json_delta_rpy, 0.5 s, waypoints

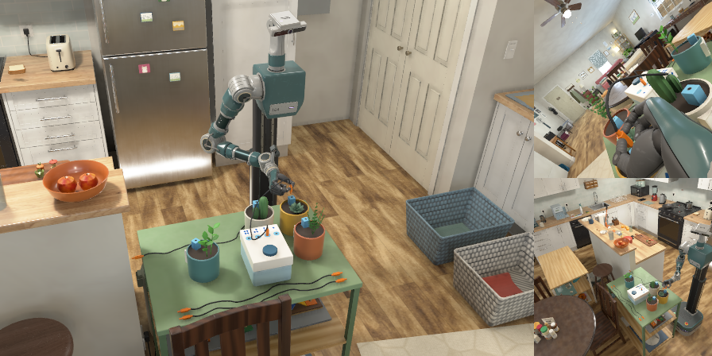R 429 -53 177, 77 62 -18, 63 -77 4, 1, tips 18 35 106, 19 57 107, 7 45 62, -11 43 55, -22 42 51. Base. Camera 2091 -749 1374, -80 28 -54, 32 95 2

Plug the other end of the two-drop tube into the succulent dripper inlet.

{"arm": {"position": {"x": 5.8, "y": 1.9, "z": -6.8}, "rotation": {"roll": -0.4, "pitch": 0.1, "yaw": 0.0}, "grip": 0.00, "thumb": {"thumb_x": 1.3, "thumb_y": 12.2, "thumb_z": -6.1}, "index": {"index_x": 2.7, "index_y": -14.2, "index_z": -9.4}, "middle": {"middle_x": -0.5, "middle_y": 0.0, "middle_z": -0.1}, "ring": {"ring_x": -0.2, "ring_y": 0.1, "ring_z": -0.4}, "little": {"little_x": 0.4, "little_y": 0.6, "little_z": -0.1}}, "base": {"forward": 0.0, "left": 0.2, "turn_left": 0.0}}
